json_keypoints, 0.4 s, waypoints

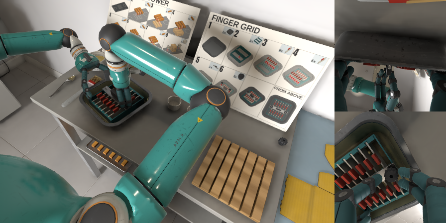R 479 -69 74, 0 1 -100, -84 -55 -1, 27, tips 0 -22 145, 12 21 147, -12 21 147. L 536 42 49, -41 -78 -48, 90 -43 -6, 126, tips 0 74 146, 12 -73 146, -12 -73 146. Camera 68 -328 594, 61 15 -78, 29 -96 4
{"right": {"points": [478.7, -69.7, 194.0, 498.6, -55.8, 74.2, 459.6, -81.5, 73.8], "thumb": [0.0, -22.4, 145.2], "index": [11.5, 21.3, 146.6], "middle": [-11.5, 21.4, 146.8]}, "left": {"points": [584.8, 134.8, 107.0, 601.7, 10.0, 44.6, 470.4, 73.4, 53.4], "thumb": [0.0, 73.9, 145.5], "index": [11.5, -72.6, 146.4], "middle": [-11.5, -72.6, 146.3]}}

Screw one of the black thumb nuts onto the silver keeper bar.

{"right": {"points": [479.2, -69.0, 183.3, 488.0, -51.8, 63.4, 469.9, -84.3, 63.2], "thumb": [0.0, -18.4, 145.2], "index": [11.5, 16.3, 146.6], "middle": [-11.5, 16.4, 146.8]}, "left": {"points": [584.6, 135.0, 102.5, 596.5, 12.8, 40.4, 475.7, 71.2, 47.9], "thumb": [0.0, 72.0, 146.2], "index": [11.5, -68.1, 148.2], "middle": [-11.5, -72.7, 146.3]}}
